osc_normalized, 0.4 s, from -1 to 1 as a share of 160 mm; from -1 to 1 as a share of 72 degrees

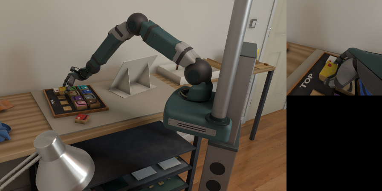R 780 -84 74, 40 37 -84, 72 -69 4, 33, tips 15 15 124, 15 80 125, 7 45 63. Base. Camera -82 1109 708, 29 -86 -41, -93 -35 8

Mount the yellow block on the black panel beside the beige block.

[0.078, 0.041, 0.003, -0.002, 0.003, 0.010, 0.64, 0.000, 0.000, 0.000, 0.000, 0.000, 0.000, 0.000, 0.000, 0.000, 0.000, 0.000, 0.000]
